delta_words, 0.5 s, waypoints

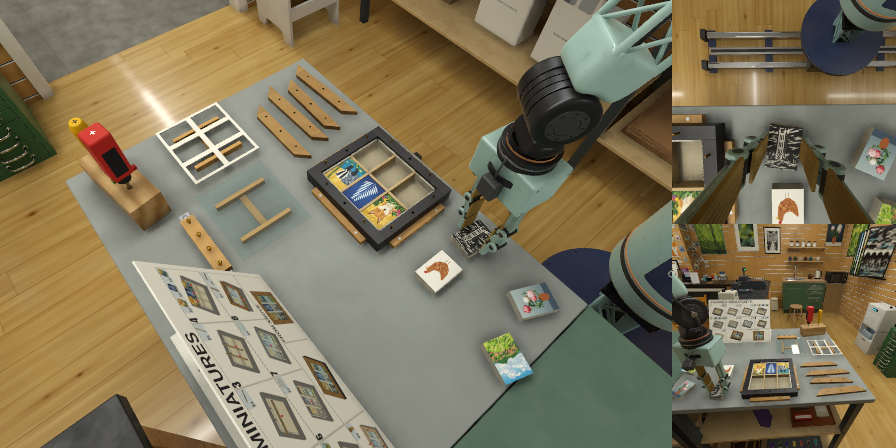R 292 727 413, 0 100 0, 51 0 -86, 54. Base. Camera 1583, 1 86 51, 100 -1 0

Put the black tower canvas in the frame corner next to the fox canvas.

R left 14 up 61 away 11 cw 19 close 6
